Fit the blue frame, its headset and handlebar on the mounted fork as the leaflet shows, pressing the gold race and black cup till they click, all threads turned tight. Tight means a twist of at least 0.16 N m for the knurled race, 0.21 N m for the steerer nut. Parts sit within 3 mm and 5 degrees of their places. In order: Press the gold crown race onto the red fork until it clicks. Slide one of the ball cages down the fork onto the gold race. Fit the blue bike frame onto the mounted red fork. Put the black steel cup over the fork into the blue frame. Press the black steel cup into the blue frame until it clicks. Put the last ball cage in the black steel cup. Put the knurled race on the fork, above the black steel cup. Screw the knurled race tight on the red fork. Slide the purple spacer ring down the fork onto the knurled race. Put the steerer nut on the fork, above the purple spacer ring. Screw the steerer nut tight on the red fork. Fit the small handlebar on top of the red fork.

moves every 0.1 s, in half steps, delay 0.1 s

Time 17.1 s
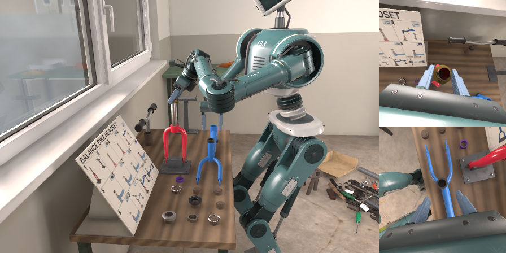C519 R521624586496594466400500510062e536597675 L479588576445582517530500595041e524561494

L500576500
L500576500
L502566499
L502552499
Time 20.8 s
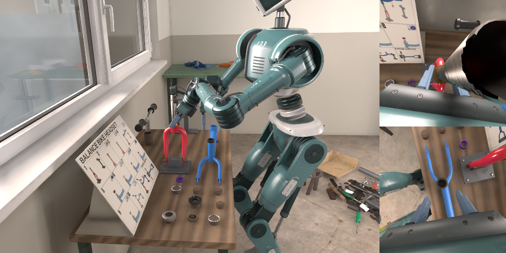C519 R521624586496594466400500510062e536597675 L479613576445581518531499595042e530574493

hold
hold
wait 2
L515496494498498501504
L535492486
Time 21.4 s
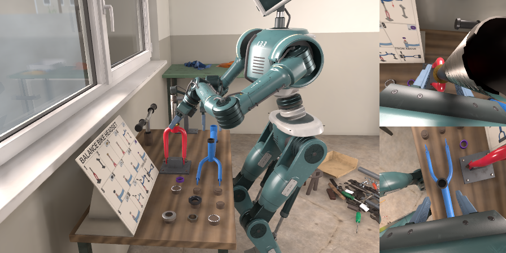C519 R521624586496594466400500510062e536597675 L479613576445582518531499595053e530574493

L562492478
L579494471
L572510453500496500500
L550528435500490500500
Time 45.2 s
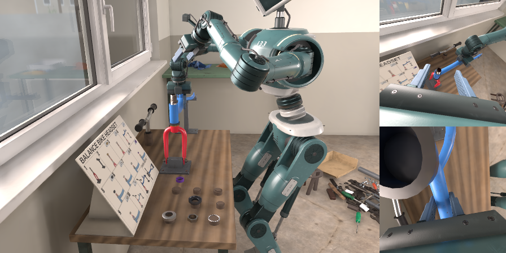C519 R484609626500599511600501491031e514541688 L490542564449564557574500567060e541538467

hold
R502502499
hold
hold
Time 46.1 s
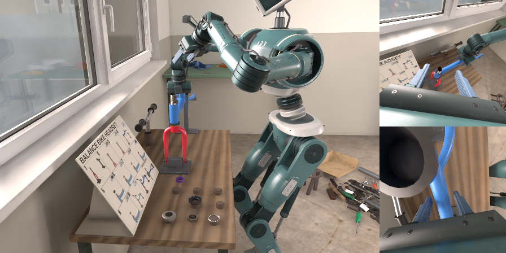C519 R484606626500599511600501491056e514540688 L491545563448565555572499569064e541538466

R497406499 L508580450496474495500
R488400503500494500500 L510592442496472495500
R478408509502486499500 L511596440496470495500
R466436511502458499500e501472497 L511596440495470493500
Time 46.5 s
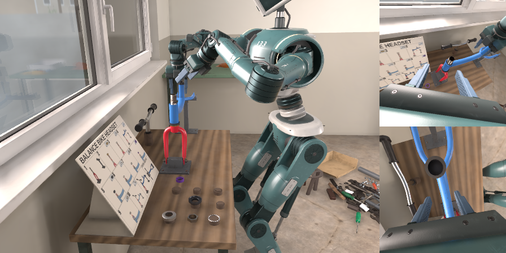C519 R483587626500599511600501494056e515534689 L492562552440567543558499581064e550544460

R458468514500430500500e502484499 L513598439495470493500
R449490518499416498500e503494503 L513596439495470493500
R443496520500412500500e501506502 L513596439495470493500
R441502519500412500500e501508504 L511596440498470494500
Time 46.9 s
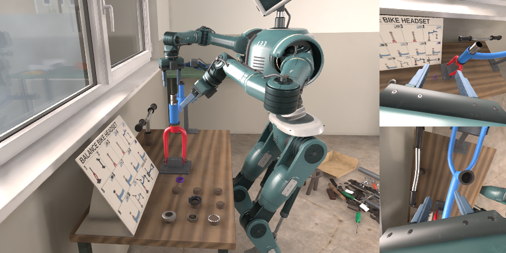C519 R473580630495599510590500543056e516530688 L495582539435571528539499592064e560551455

R443508518500412500500e501510504 L513596439498470494500
R447514519501412502500e501508502 L513596439497468493500
R449516518501414504500 L512596437497468493500
R450522515504414509500 L513596439498470494500
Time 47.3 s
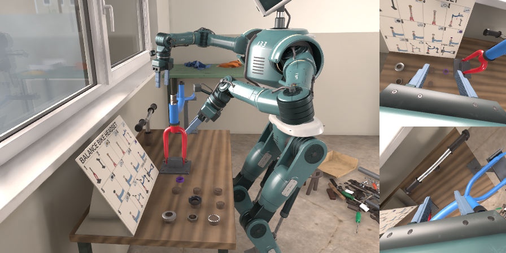C519 R462582633490599505547500588056e515532688 L498603526434574512517499598064e569557453

R455528511503414514500 L515596438498470494500
R459536510500414517500 L515594438500470494500
R461540511498414518500 L515594440500470494500
R466546507496414517500 L515594440500470494500
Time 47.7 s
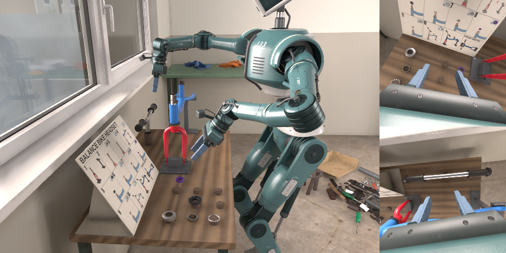C519 R452589636479598497487501599056e517536690 L501623513436577497495499600064e575562453

R470550505493414516500 L514590443502470493500
R472552505491414514500e511524511 L513578452502474493500
R474550504488414513500 L511564461500480496500
R475550503487416511500 L508546471499486498500
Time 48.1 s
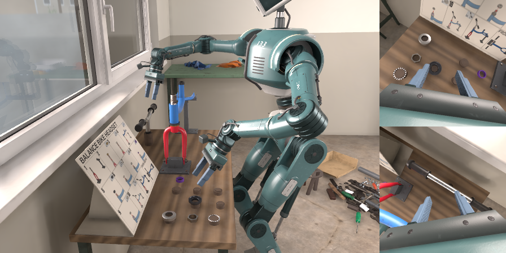C519 R446599637476594477431501573056e520542694 L504641502442580486476499597064e578567454

R477550502487418510500 L505530481499490498500
R482542503486428508500 L503514492
R486534503489440504500 L501504497
R490524502493458503500
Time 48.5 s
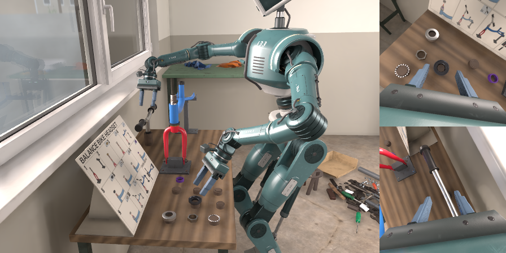C519 R441609638489590457403501525056e517549690 L505647499443581482470500595064e578569455

R494516500494472502500
R498508501498486501500
hold
hold
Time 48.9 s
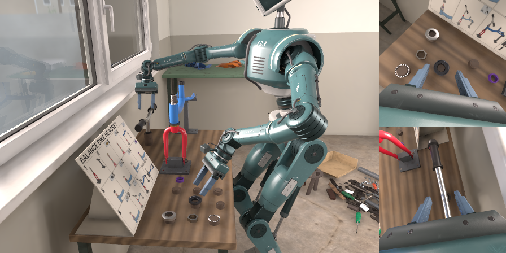C519 R440612638497588453400500508056e513552685 L505646498443581482470500595064e578569455

R500498500500500500500
hold
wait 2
L492516497
L484534493
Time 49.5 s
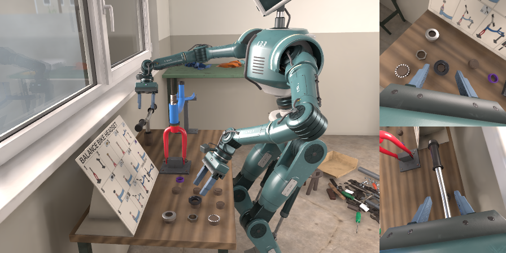C519 R440612638497588454400500508056e513552685 L504647498443580482470500595064e578569455

L483542494501500497500
L484538493
L487532494
L490524497
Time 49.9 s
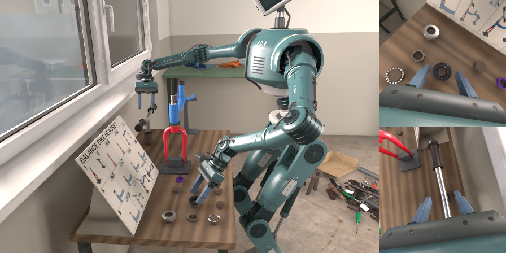C519 R440612638497588454400500508056e513552685 L501655497444581483470500595064e576573457

L496512500
L498504501
hold
hold
L500500500500500500460
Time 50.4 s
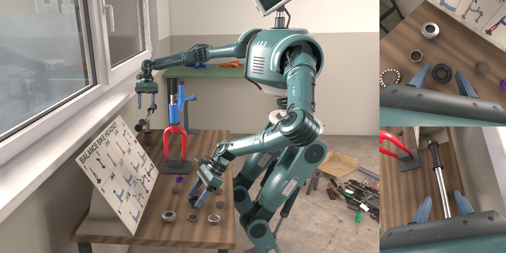C519 R440612638497588454400500508056e513552685 L500657497444581483470500595064e575575458

L500500500500500500460
L500500500500500500460
L500500500500500500460
L500500500500500500490
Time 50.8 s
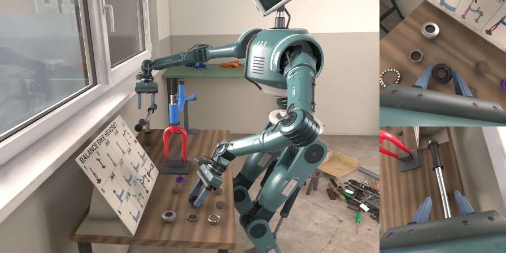C519 R440612638497588454400500508056e513552685 L500657497444581483470500595048e575575458

L500500500500500500490
L500500500500500500490
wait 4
L500478500500502500500
L499454503500506500500
L495426515501512502500
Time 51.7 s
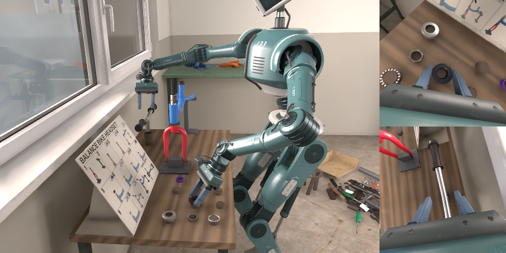C519 R440612638497588454400500508056e513552685 L500656497444581483471500596047e575574457

L491408532500514500500
L487404550500516500500
L484408564500516500500
L482410569500516500500e461484505
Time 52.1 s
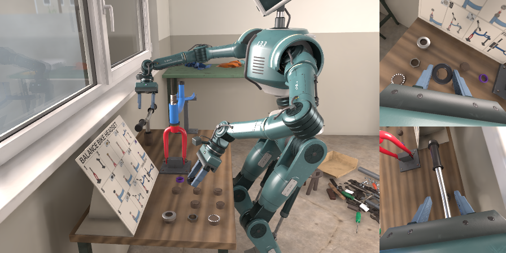C519 R440612638497588454400500508056e513552685 L498638503443581488480500598047e575567454

L480410570500516500500
L480410570500516500500
L482410569500516500500
L482412569500516500500
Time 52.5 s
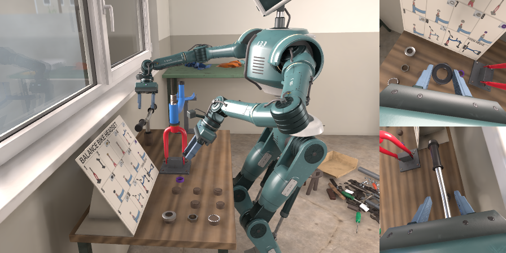C519 R440612638497589454400500508056e513552685 L494619518442581495491500600047e566564456

L480410570500518500500
L482410569500518500500
L482410569500516500500
L482410569502516499500
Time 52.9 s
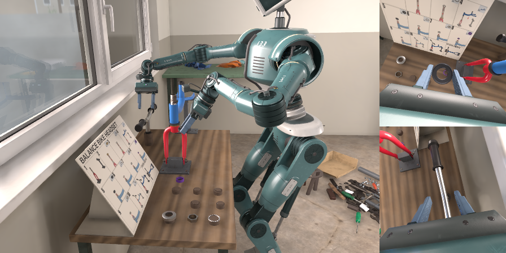C519 R440612638497589454400500508056e513552685 L490600532441581502504500600047e552561462

L482410569502516499500
L481414572501516502500
L481418576501516502500
L478438586500516500500
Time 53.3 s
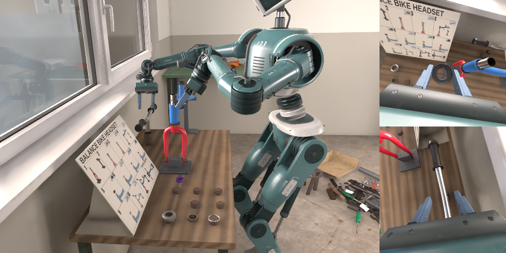C519 R440612638497589454400500508056e513552685 L487581547442581509515500599047e538554471

L474460594500516500500
L475484589500514500500
L479498577503512501500
R500500500 L485502555503508501500
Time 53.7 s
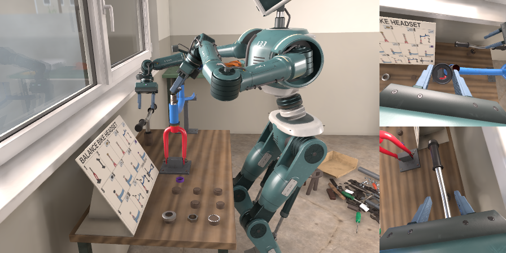C519 R440612638497589454400500508056e513552685 L482571566444581515526501596047e525549486

L492502533501506502500
L496500517
hold
L500500500
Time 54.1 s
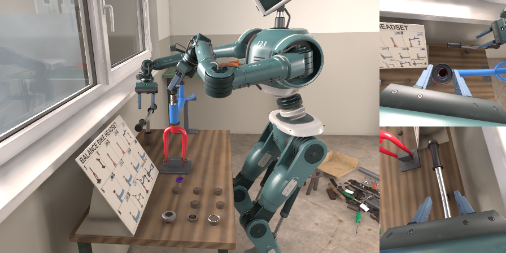C519 R440612638497588454400500508056e513552685 L479572574444581518531500595047e522549493

hold
hold
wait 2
L498512505
L497522508
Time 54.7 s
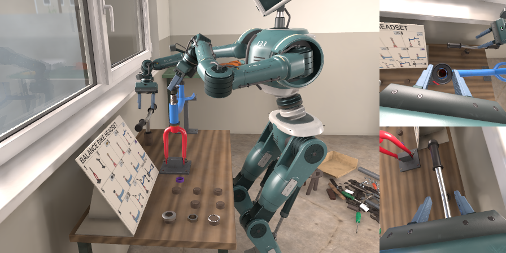C519 R440612638497588454400500508056e513552685 L479572574444581518531500595047e522549493

L496524506
L499520503
L500518500
L500516500
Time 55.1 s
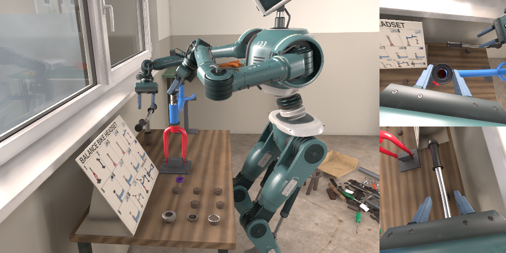C519 R440612638497588454400500508056e513552685 L479577576444581518531500595047e522551493

L500520500
L500526500
L500534500
L500540500
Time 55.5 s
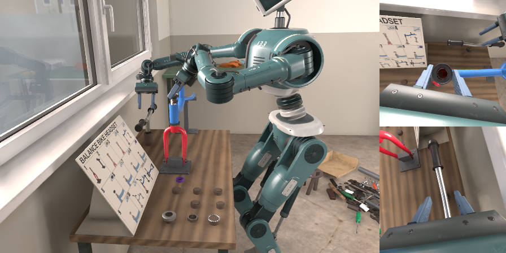C519 R440612638497588454400500508056e513552685 L479582576444581518531500595047e522553493

L500534500
L500522500
L500510500
hold
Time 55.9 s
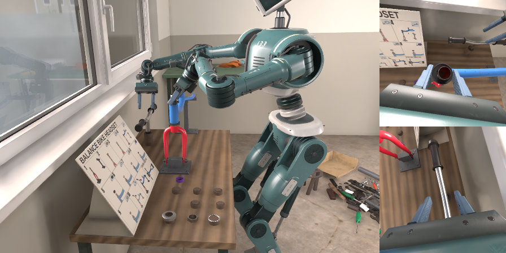C519 R440612638497588454400500508056e513552685 L479588576444581518531500595047e523557492

hold
L500502500
L500506500
L502508499
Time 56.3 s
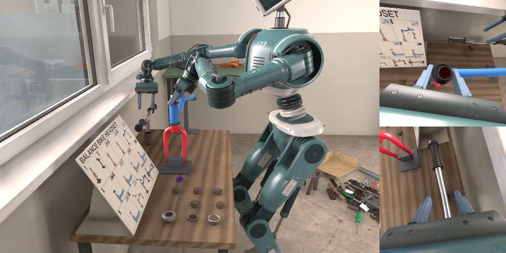C519 R440612638497588454400500508056e513552685 L479588576444581518531500595047e523557492

L502510499
L502514499
L502518499
L502522499
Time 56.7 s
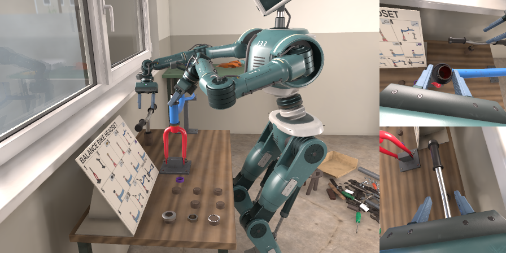C519 R440612638497588454400500508056e513552685 L479589576443580518531500595047e524558492

L502526499
L502530499
L502534499
L498502501500500500500
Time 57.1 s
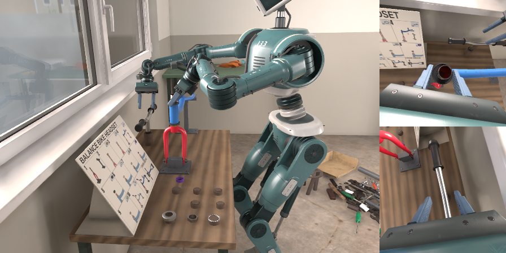C519 R440611638496588454400500508056e513552685 L479589576441579519531500595047e524558492

hold
hold
hold
hold
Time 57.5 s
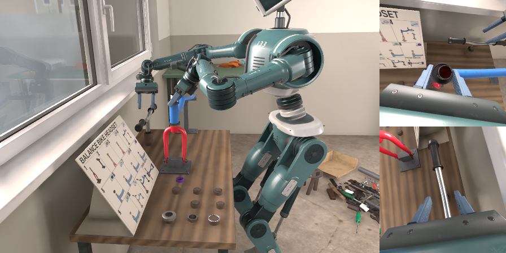C519 R440612638497588454400500508056e513552685 L479589576442579519531500595047e524558492

hold
L498498501500500500510
L498498501500500500509
hold
hold
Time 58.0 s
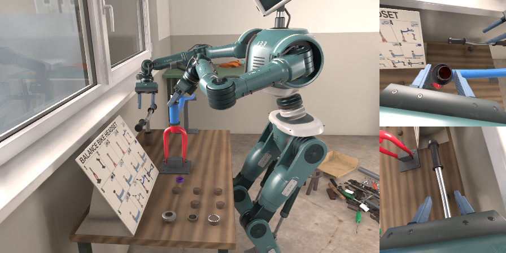C519 R440612638497588454400500508056e513552685 L478589576442579519531500595056e524558492

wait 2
L501488497
L501478497
L501474497
L502480499
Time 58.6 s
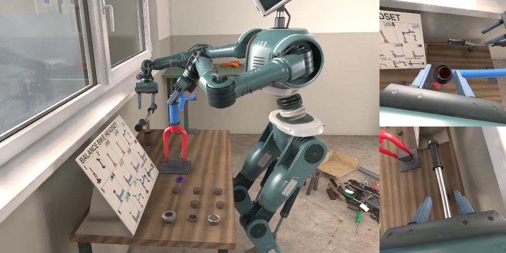C519 R440612638497588454400500508056e513552685 L479586575442579519531500595056e524557492

L502488499
hold
L500500500
hold
L500500500500500500481
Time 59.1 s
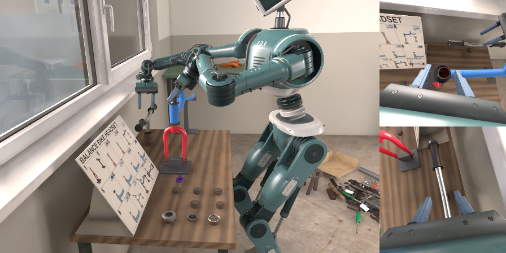C519 R440612638497588454400500508056e513552685 L479584575442579519531500595056e523555492

hold
hold
hold
hold
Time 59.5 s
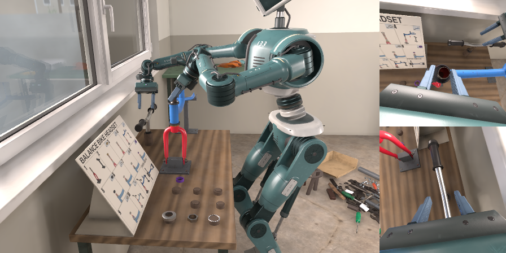C519 R440612638497588454400500508056e513552685 L479584575442579519531500595037e523555492

hold
L498504501
L498508501
L500510500
L500510500
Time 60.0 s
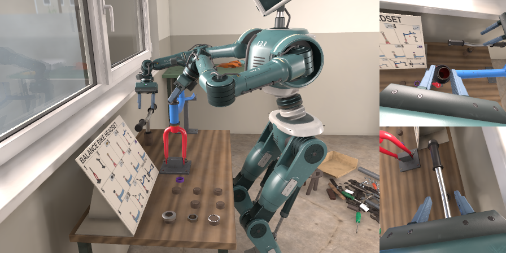C519 R440612638497588454400500508056e513552685 L479585575442579519531500595037e523556492

L500510500
L501514502
L501518502
L501522502
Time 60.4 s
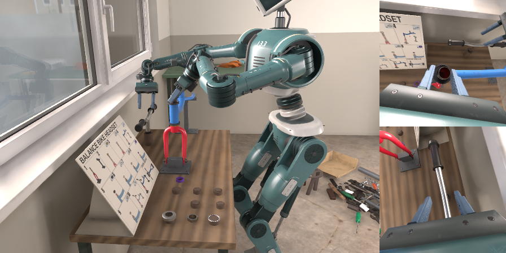C519 R440611638497588454400500508056e513552685 L479586575441578519531501595037e524556492

L501526502
L501530502
L501534502
L501538502
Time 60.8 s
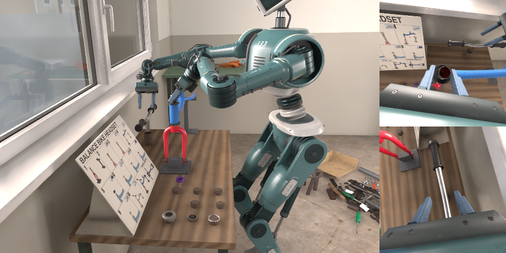C519 R440611638496588454400500508056e513552685 L479586575440577519531501595037e524557491

L501542502
L501546502
L501550502
L496504500500500500500
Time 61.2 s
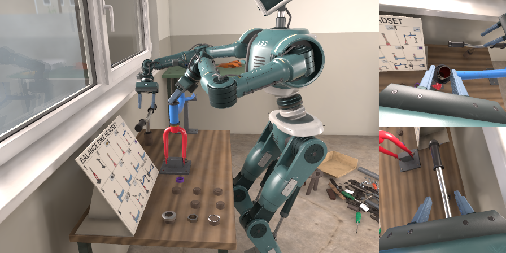C519 R441611638496588454400500508056e513552685 L479586575438576519531502595037e524557491

hold
hold
hold
L498504501
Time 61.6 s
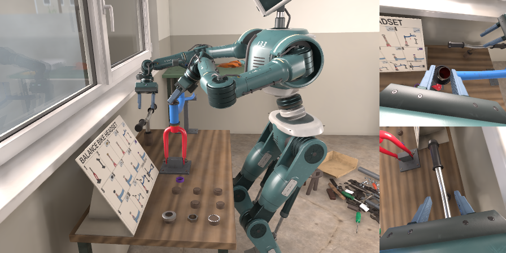C519 R440612638497588454400500508056e513552685 L478586575438576519531502595037e524557491

hold
L500504500499500498521
R500502500 L500502500500500496500
L500500500502500493500
L501498504501500491500
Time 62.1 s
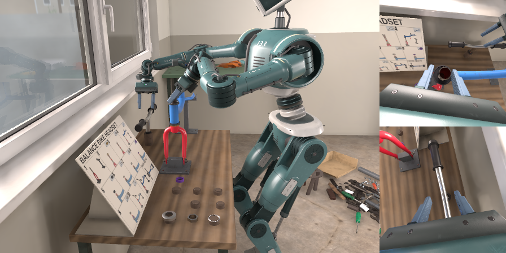C519 R440612638497588454400500508056e513552685 L478586575439577518531502595048e524557491

L501496504500500494500
L501494502500500496500
hold
hold
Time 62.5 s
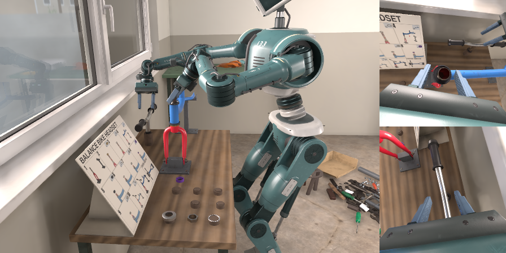C519 R440612638497588454400500508056e513552685 L478585576443580519531500595058e523556492

L500502500
L502510499
L502518499
L502520499
